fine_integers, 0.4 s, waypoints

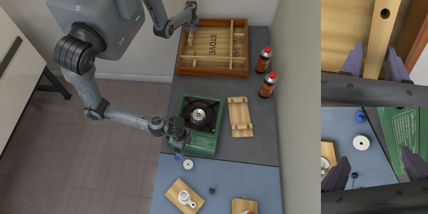R 383 -212 147, 16 0 -99, 0 100 0, 94. L 99 624 60, 0 0 -100, -97 -26 0, 42. Base. Camera 576 -583 1262, -31 41 -86, 90 41 -13
38314,-21180,14705,-32,29847,7,9400,9885,62378,5966,-24916,19110,43,4206,0,0,0

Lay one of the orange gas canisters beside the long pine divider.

38289,-21176,14697,-33,29847,5,9400,10877,62216,11023,-24518,19306,68,4206,7,-7,0
